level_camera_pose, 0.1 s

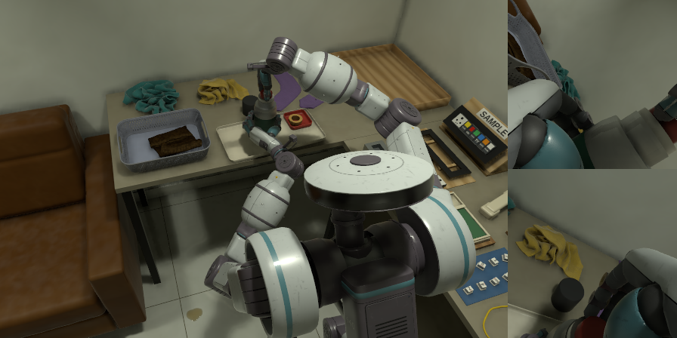R 59 860 1196, -1 100 0, -15 0 99, 36, tips 19 30 153, 30 84 154, 6 87 154. L 63 972 1182, 13 0 99, 99 2 -13, 78, tips 26 -10 154, 32 -108 155, 7 -108 154. Base. Camera 1890, 1 73 68, 100 -2 0
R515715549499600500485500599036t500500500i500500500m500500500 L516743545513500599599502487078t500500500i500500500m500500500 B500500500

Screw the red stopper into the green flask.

R515715549500600500504500600021t507536488i499480493m500486495 L515745545513501599599501487063t500449488i498533496m499518497
